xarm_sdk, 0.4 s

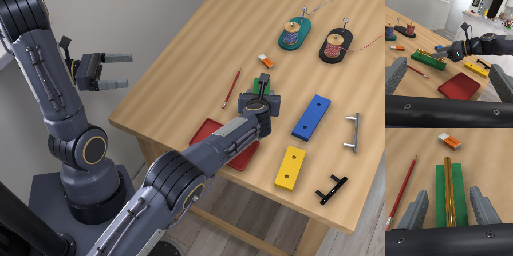R 548 390 64, 22 81 -54, 96 -27 0, 55. L 183 399 225, 100 -6 -7, -4 -97 22, 110. Camera 367 -342 977, -3 57 -82, 99 -9 -9
right.set_servo_cartesian([548.1, 390.1, 64.5, -179.6, -57.2, 74.3])
right.set_gripper_position(428)
left.set_servo_cartesian([182.7, 399.5, 225.0, 107.6, -76.4, 69.4])
left.set_gripper_position(850)

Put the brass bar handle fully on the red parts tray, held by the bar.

right.set_servo_cartesian([555.4, 413.9, 42.7, -180.0, -57.6, 74.6])
right.set_gripper_position(312)
left.set_servo_cartesian([182.7, 399.3, 225.1, 107.4, -76.5, 69.6])
